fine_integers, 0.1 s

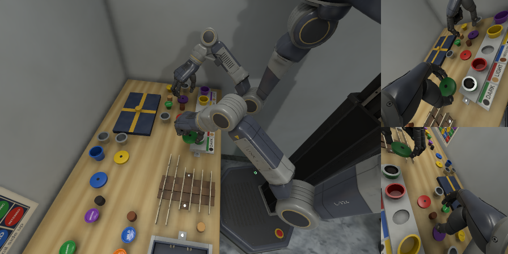R 411 -338 101, 1 0 -100, 90 43 1, 54, tips 15 12 125, 24 81 126, 6 81 125, -10 40 66, -22 39 60. L 418 -98 108, 2 -1 -100, -67 74 -2, 50, tips 15 -14 124, 24 -79 125, 6 -79 125, -10 -42 57, -22 -41 52. Base. Camera 484 261 595, -11 -63 -77, -99 13 4
41106,-33751,10110,16688,26503,134,5363,1480,1236,12479,2370,8080,12553,622,8117,12529,-1005,3982,6580,-2169,3875,5968,41835,-9814,10800,-11237,29187,-208,5028,1471,-1368,12436,2390,-7867,12499,614,-7925,12526,-962,-4170,5743,-2178,-4132,5167,0,0,0

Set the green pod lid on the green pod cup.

43164,-32183,10122,14691,27668,243,5346,1493,1214,12478,2368,8100,12555,618,8094,12530,-1011,3979,6570,-2145,3868,5971,38331,-12316,10355,-9858,29821,-261,3569,1513,-2166,12365,2359,-7508,12495,626,-7671,12434,-969,-4185,5730,-2124,-4055,5237,0,6,2
